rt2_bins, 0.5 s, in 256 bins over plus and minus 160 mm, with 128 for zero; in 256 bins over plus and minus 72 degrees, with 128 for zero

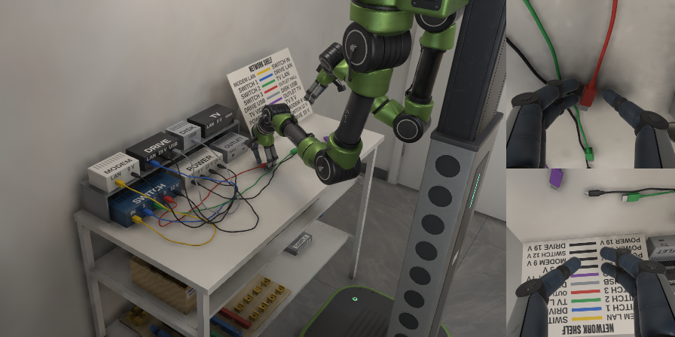R 497 -278 970, 44 0 -90, -1 100 0, 25, tips 0 -21 146, 12 20 146, -12 21 147. L 529 -10 797, -2 -8 -100, 97 -26 0, 31, tips 0 25 146, 12 -24 146, -12 -23 147. Base. Camera -378 1372 1764, 49 -71 -51, -81 -58 3

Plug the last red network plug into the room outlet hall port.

0 128 128 128 128 128 128 205 128 128 128 128 128 128 128 128 128 128 128 128 128 128 128 214 128 122 128 128 131 128 128 132 128 128 128 128
